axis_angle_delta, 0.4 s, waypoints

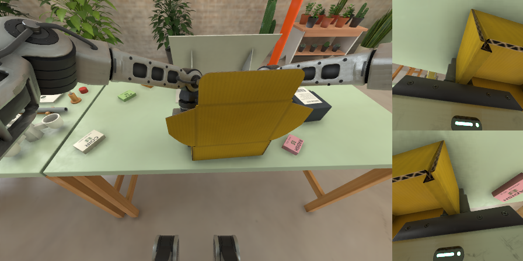R 450 -214 20, -33 -3 -94, 10 -100 0, 9. L 427 15 21, -34 -3 -94, 9 -100 -1, 9. Base. Head 0 48. Camera 119 0 426, 67 0 -74, 0 -100 0

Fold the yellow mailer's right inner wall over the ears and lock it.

right position: -1.0 -2.5 0.0; rotation: 0.08 0.23 -0.97 1.4; gripper: 3.3
left position: -1.0 -2.5 0.0; rotation: -0.16 -0.26 -0.95 2.2; gripper: 3.4
base: 0.0 0.0 0.0
head: -0.1 0.0
